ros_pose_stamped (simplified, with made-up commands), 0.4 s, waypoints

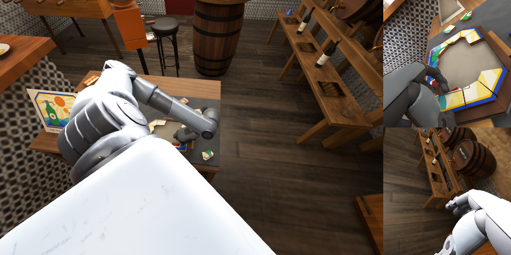R 560 -232 1346, 0 0 -100, 100 0 0, 96, tips 17 -13 122, 29 106 123, 6 107 125, -18 107 121. L 306 325 852, -1 2 -100, 83 -56 -2, 19, tips 17 -22 108, 26 -69 110, 6 -45 63, -13 -42 57. Base. Head 47 57. Camera 98 51 1513, 37 40 -84, 73 -68 0
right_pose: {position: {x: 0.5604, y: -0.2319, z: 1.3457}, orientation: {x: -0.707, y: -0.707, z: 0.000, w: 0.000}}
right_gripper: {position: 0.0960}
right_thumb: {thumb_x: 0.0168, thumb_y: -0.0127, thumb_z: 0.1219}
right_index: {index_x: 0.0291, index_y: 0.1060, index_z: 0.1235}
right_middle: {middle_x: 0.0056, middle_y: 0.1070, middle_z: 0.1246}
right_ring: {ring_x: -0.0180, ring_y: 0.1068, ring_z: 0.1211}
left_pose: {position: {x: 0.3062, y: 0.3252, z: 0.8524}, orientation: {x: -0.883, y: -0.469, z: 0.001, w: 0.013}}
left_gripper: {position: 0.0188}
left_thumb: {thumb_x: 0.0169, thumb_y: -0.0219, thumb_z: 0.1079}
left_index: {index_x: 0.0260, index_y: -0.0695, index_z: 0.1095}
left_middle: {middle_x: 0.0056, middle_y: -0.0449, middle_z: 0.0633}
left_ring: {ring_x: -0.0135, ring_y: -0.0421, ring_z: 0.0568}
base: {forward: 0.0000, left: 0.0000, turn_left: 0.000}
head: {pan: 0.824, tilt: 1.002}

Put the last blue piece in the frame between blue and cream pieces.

right_pose: {position: {x: 0.5602, y: -0.2319, z: 1.3458}, orientation: {x: -0.707, y: -0.707, z: 0.000, w: 0.000}}
left_pose: {position: {x: 0.3064, y: 0.3255, z: 0.8525}, orientation: {x: -0.883, y: -0.469, z: 0.001, w: 0.012}}
left_gripper: {position: 0.0215}
left_thumb: {thumb_x: 0.0162, thumb_y: -0.0196, thumb_z: 0.1073}
left_index: {index_x: 0.0260, index_y: -0.0723, index_z: 0.1095}
left_middle: {middle_x: 0.0056, middle_y: -0.0439, middle_z: 0.0663}
left_ring: {ring_x: -0.0134, ring_y: -0.0417, ring_z: 0.0589}
base: {forward: 0.0003, left: 0.0001, turn_left: 0.000}
head: {pan: 0.823, tilt: 1.002}
